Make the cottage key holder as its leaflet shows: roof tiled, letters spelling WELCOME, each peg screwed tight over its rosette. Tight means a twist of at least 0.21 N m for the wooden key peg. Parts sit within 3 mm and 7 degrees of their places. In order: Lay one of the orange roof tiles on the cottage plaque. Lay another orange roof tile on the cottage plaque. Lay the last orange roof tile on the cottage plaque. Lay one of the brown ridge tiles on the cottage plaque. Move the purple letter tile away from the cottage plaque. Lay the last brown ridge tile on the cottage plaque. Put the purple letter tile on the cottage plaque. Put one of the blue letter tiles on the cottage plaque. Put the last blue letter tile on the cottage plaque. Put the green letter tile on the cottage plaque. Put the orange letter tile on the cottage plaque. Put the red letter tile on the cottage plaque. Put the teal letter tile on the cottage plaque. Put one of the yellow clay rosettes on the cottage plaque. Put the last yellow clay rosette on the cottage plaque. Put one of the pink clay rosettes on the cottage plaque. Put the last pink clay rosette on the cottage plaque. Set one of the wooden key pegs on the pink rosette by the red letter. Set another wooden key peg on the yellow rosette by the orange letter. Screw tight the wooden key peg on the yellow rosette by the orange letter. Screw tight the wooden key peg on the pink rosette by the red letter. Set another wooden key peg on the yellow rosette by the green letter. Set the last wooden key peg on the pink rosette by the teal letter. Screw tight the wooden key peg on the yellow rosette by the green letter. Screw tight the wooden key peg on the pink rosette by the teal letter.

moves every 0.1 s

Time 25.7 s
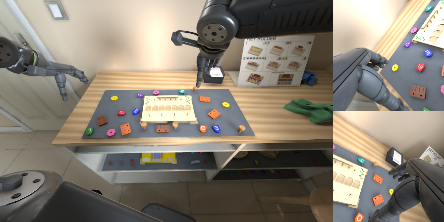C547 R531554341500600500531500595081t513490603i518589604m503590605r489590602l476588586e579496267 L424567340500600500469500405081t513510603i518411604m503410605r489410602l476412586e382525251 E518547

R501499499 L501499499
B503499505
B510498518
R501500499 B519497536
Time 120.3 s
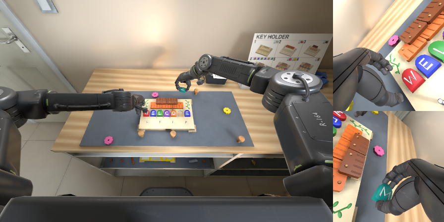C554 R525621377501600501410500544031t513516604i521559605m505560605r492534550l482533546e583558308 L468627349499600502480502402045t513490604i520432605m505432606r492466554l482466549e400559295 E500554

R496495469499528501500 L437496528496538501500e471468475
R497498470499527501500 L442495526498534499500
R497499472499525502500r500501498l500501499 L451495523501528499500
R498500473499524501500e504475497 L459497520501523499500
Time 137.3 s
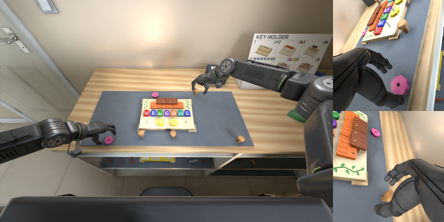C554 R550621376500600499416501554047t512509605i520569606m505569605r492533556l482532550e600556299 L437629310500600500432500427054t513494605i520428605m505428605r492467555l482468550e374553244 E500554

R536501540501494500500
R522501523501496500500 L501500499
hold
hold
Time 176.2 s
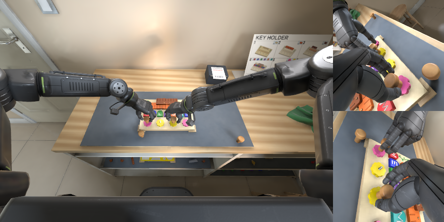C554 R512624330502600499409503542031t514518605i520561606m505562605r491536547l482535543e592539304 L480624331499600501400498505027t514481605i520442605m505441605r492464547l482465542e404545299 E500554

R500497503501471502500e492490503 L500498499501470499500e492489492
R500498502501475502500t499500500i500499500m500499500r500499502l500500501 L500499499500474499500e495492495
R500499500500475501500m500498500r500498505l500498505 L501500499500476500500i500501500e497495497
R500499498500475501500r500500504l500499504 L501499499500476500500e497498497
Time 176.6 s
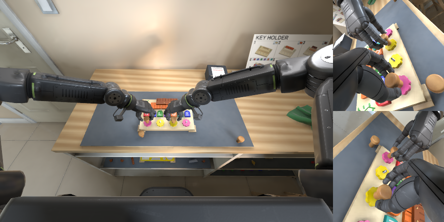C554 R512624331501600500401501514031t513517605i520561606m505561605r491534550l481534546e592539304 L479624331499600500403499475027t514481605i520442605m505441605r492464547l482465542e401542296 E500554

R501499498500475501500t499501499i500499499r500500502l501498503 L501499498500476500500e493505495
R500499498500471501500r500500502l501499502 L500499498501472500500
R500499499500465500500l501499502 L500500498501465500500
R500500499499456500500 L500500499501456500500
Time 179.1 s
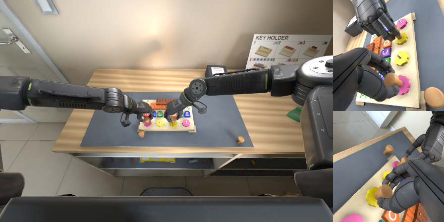C554 R512624330501600500401501489021t512522604i520556605m505556605r491534553l482533548e592547304 L479624330499600500411499453021t513476604i520443605m505443605r492466552l483467547e399545294 E500554

R500499499501533501500t501512497i499493498m500492497r500500498l501500498e496468499 L500499499500531499500r500500498l500500498
R500499499501531500500r500500498e488464501 L500499499500530499500
R500499499500530500500r500500498l500500498e480462503 L501499499500530499500i499507498m499508498r500500498l500500498
R500499497499527500500r500500498l500500498 L501499498500529500500
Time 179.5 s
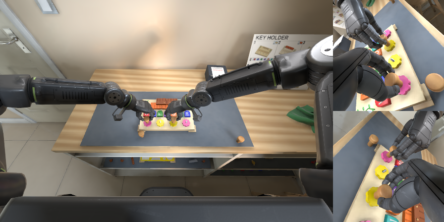C554 R512624331501600501403501524021t512522604i520556605m505556605r491534551l482533546e589535305 L479624331499600500401499485021t514477604i520443605m505444605r492466550l483467545e400546295 E500554

R499499496499528501500 L501499498500530500500
R500500497500534501500r500500498l500500498 L501499498500535500500r499499498l500499499
R501499498501544500500t503511498i499494499r500501498 L501499498500544500500
R502499500502555500500t506512497m500491497r500501498l500501498 L501499498500554500500e528518520
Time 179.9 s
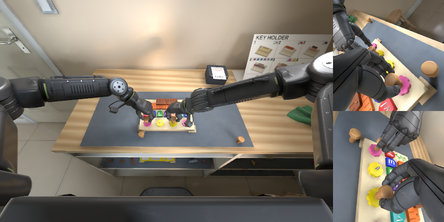C554 R511624330501600499419501559020t510523604i520555605m505557605r492535549l482533544e594542303 L479624331499600500403499526021t514477604i520444605m504444605r491466548l482466544e402552297 E500554

R501499500502563500500r500501498 L500499498499561499500e540510527
R501499500502567501500i499493498e478533511 L500499498499565499500m501506498r500499499l500499499e549500531
R500499499501560501500t503511497r500501499l500501500e468517516 L501499498499559499500e549490528
R500499498501541501500 L500498498500540500500
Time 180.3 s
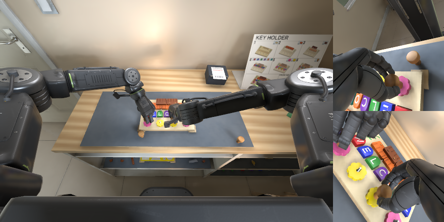C554 R511624330500600500476500597020t513522604i520555605m505555605r492536547l482535543e591554305 L479624331500600500442500581021t513478604i520445605m505445605r492465547l482465543e415554305 E500554

R500499498501521500500 L500498499500521501500
hold
Rt501511498i499494499m500494498
Rt501508498i499496499m500495498
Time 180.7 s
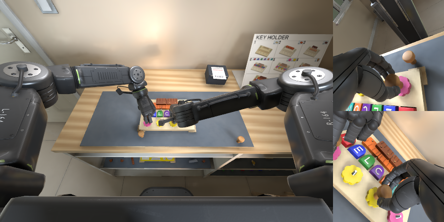C554 R512624330500600500487500599021t512522604i520555605m505555605r492536547l482535543e587555306 L480624331500600500451500587021t514478604i520445605m505445605r492465547l482465543e420552308 E500554

hold
Ri499495498 Lt500488497i499503499m500505498r500499500
R500499498500498500500t500505499i499497499m500496499 L500499498500498500500t500493499i500502500m500503499
R500499498500494500500t500501500i500499500m500499500 L500499498501493500500t500499500i500501500m500501500r500501500
R500499498500483500500t500499500i500501500m500501500 L500499498501483499500t500501500i500499500m500499500r500501500
R500499498499465499500t500498500i500501500m500501500e518486491 L499499498501465500500t500501500m500498500e473495487
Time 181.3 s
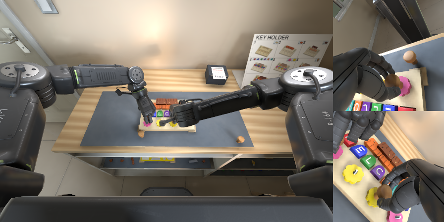C554 R511624330500600500481500598023t512521604i521557606m505557606r492536547l482535543e588554306 L480624331499600500446500584023t513480605i520444605m505444605r492465547l482465543e418552307 E500554

R500500498499448499500t500498500i500502500m500502500e524476489 L499499498501448500500t500501500i500498500m500498500
R500500498499437500500t500497500i500502500m500502500 L499499498500437500500t500502500i500497500m500498500
R500499498499435501500t500498500i500502500m500502499 L499499498500435499500i500499500
R501498499500441502500m500501499e493457500 L500499498500441498500e473481480
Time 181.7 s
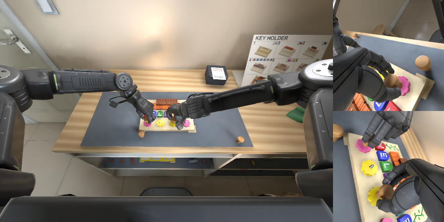C554 R511625330502600499433502575028t512519604i520559606m505560606r492536547l482535543e594546303 L479624331498600501411498545027t513481605i520441605m505441605r492465547l482465543e406549301 E500554

R500497501500452502500e483460504 L500498499501451498500e482480485
R500496503501464502500e485476504 L500499499501463498500e490483491
R500497503501473502500e496498502 L500498499500471499500e493488493
R500498502501475501500i500501500r500500501l500500501 L500499499500474499500e498489497
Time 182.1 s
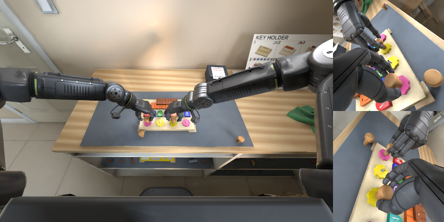C554 R512624330501600500404501527029t512518604i520560606m505561605r492536547l482535543e590536304 L479624331500600500401500489028t513482605i520441605m505441606r492465547l482465543e402542297 E500554

R500499499500474501500 L501499499500474500500e499491498
R500499498500474501500r500498505l501498504 L501500498500475500500e497497497
R500499497499473501500r500499503l500499503 L501500498500474500500e493510495
R500499498500469501500r500498504l501498503 L501499498500469500500
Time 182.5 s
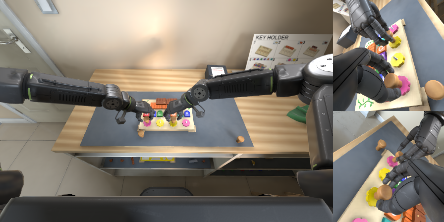C554 R511624330501600500400501502030t512518604i520561606m505560605r492535550l482534546e593546304 L479624331499600500406499465029t513482605i520441605m505441606r492465547l482465543e400541295 E500554

R499499499500461500500i499499500r500499503l501499502 L500499499501461500500
R499500499500452500500l501499502e477524511 L500499500501451500500m500501499
R500500499500444500500r500500502 L500499501502442499500
R500499499499437500500l500500501e454511518 L499498501502436499500e514531511
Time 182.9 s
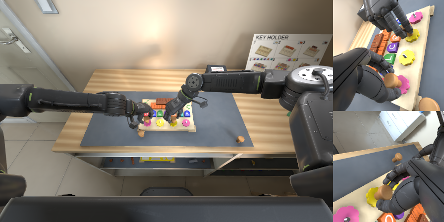C554 R512623330501600500412501452029t512518604i520560606m505560605r492533554l482532549e588554306 L479624330499600499436498423029t513482605i520441605m505440605r492465547l482465543e397551293 E500554

R499499499499442501500r500500501l500500501e451502518 L500498501502440499500
R499498499499460500500r500500501 L500498500502459499500m500502500
R499499499500479500500 L500499499502479500500m500501500
Lm500499501r500500501l500500501
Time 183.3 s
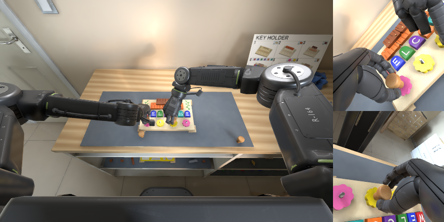C554 R511624330500600499448499415029t512518604i519560606m505560605r492533555l482532550e577555310 L479624331501600500484500401028t513482605i520441605m505442605r492465547l482465543e403558297 E500554

R501499499
Lr500500501
Rt500501500i500498500m500499500 Lt499497500i500499500m500502500r500501507l501502506
R500500499500503500500t500505500i500494500m500495500 L501500499499502501500t499494500m500506500r500501507l501502506
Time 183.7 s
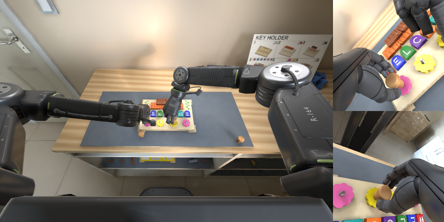C554 R511624330500600500449500414029t512518604i519559606m505560605r492533555l482532550e576555311 L479624331500600501485501401028t513482605i520441605m505441606r492466550l482466545e403558297 E500554

R500500499501507500500 L501499499499506501500t500494500
R501500499501523500500t500504500i500494500m500495500 L501500499499522501500t500494500m500501500r500500502l500500502e491489494
R502499499501541500500t500499500i500499500m500495500 L501500498499541500500t500497499i500501500m500503499
R502499499500554500500t501505499i500496499m500499499e539489486 L501500498499555500500t501493498i500503500m500505498r500500499l500500499
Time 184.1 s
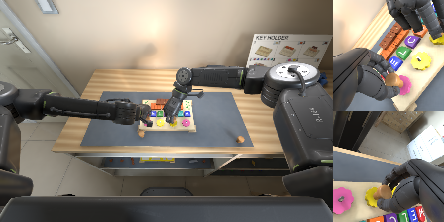C554 R512624330501600501433501426023t512520605i520555606m505555606r492533555l482532550e581554309 L480624331499600499466499406023t513477605i520440605m505443606r492466555l482467550e401555296 E500554

R502499499500559501500t502510498i499494498m500497498r500500498l500501499 L501500498499559499500t501489496i499506499m500509497r500500497l500500498
R502500499500555501500t502515496i499492497m500495497l501500498 L501499498499555499500t501488496i499506498m500510496
R501499499500549501500m500494498r500500497l501500498e519474490 L501499498500548498500r500500498l501500498e504473503
R501499499500540501500t502512497l501500498 L501499499500539498500i500505499m501509497r500500498l501499498e505484504
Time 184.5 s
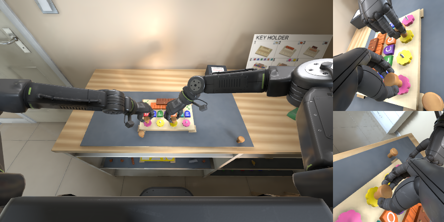C554 R512624330501600500402501479020t512522604i521555605m505556605r492533553l483533548e592548305 L479624330498600499417498444021t512476604i519442605m504443605r492466552l482467548e398546294 E500554

R501499498501533501500r500500498l500500498 L501499499500532498500r500500498
R501499499501530501500r500500498l500500498e493470500 L501499499500529499500m501510497r500500498l500500498
R501499499501530500500e483463502 L502499498500529500500
R501499499500529500500t503512497r500500498l500500498e481464502 L502499497500529500500r500500498l500500498
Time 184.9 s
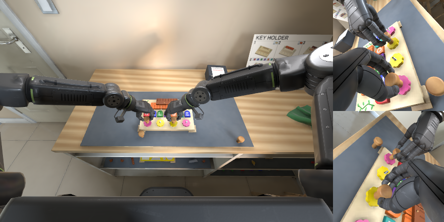C554 R512624331501600501401501516020t512522604i521555605m505556605r492533551l483533546e590537304 L479624331499600500403499476021t513476604i520443605m505443606r492466550l482467545e400545295 E500554

R500499497499525501500 L501499497499527500500
R500500496499528501500 L501499497499530500500
R500500496500536501500i498491498r500501498l500501499 L501499497499537500500r500499499l500499499
R501499498501548500500t503510497i498492498e525558493 L502499497499547500500
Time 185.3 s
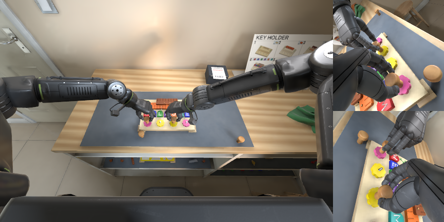C554 R511624330501600499411501545020t511522604i520555605m505556605r492534549l482533544e593539303 L479624331499600500400499509021t513477604i520443605m506444606r492466548l482466544e401551296 E500554

R501499500502558500500t504511497m500493497 L501499497499556499500
R501499500502564500500m500492497r499501499l500501499e490541506 L501499497499563499500e540510526
R501499500502567501500e473527514 L501499497499566499500t501487497i499503499m499508497r499499499l500499499e550500530
R501499499502555501500m500493498e468509516 L501499497499554500500e544492525
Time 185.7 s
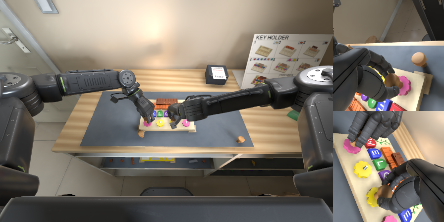C554 R511624330501600499458501591020t514522604i520555605m505556605r491535548l482534543e593553304 L480624331500600500427500568021t512477604i520444605m505444606r492465548l482465543e412555303 E500554

R501499498502534500500 L501499497499534501500
R501499498
Rt500512497m500494498r500501499l500501500
hold
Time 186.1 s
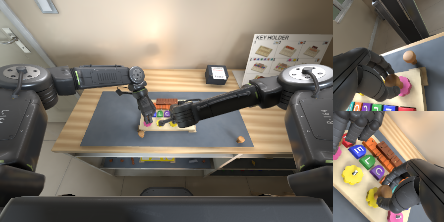C554 R512624330500600501486500599020t514522604i520555605m505555605r491535547l482535543e586553307 L480624330500600500450500587021t513478605i519444604m504445605r491465547l482464543e419553307 E500554

hold
R501499498500496500500t500508498i499494498m500496498 L500500498500495500500t500490498i500501500m501504499e501496501
R501499498499488500500t500502500i500498500m500499500 L501500499500487500500t500497500m500501500e495496498
R502499498499470500500t500499500i500501500m500501500 L500500499500470501500t500501500i500499500m500499500
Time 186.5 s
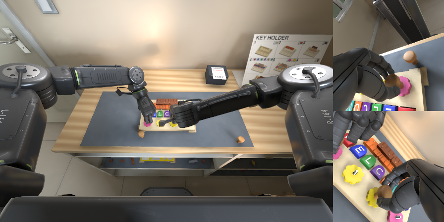C554 R512624330501600500483500598021t514522604i520555606m505556605r491536547l481535543e587553307 L480624330500600499446501584022t513479605i519444605m505445606r491465547l482464543e419552307 E500554

R501499498499453500500t500499500i500501500m500501500 L500500499501452501500t500501500i500498500m499499500e468493484
R501499498499440500500t500498500i500501500m500502500e524473487 L499500499501440501500t500501500i500497500m500498500
R501499498499435501500t500497500i500501500m500502500 L499499499501435500500t501502500i500497500m500498500
R501498498500440502500t500498500e496456498 L499498498500440499500i500499500m500498500
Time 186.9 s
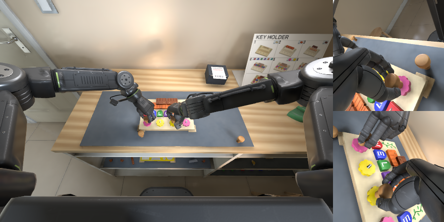C554 R512624330502600499432503573027t514520604i521559606m505560605r491536547l481535543e594545303 L480624331498600500409498541027t513481605i519441605m504443606r491465547l482464543e408548301 E500554

R500498499500448502500i499500499e481454504 L500498498500448499500i500502500
R500497501501460502500m500499499e477463506 L500498498500460499500e489483489
R500497503501470502500 L500499499500469499500e494487494
R500497503501476502500m500498499 L500499499501474499500e495491495
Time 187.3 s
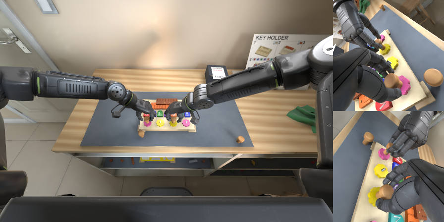C554 R512624330501600499405501530028t514519604i520559605m505560605r491536547l481535543e589534304 L480624331499600499400499491028t513482605i519442605m504442606r491465547l482464543e403542298 E500554

R500498500500476501500 L501499499501475500500e498490497
R500499498500475501500i500501500r500500501l500500501 L501499499501475500500e499495498
R501499498500473501500t499500500m500501500r500499503l501497503 L501500498500474500500e493507495
R500499498500469501500r500497504l500499503 L501499498500470500500
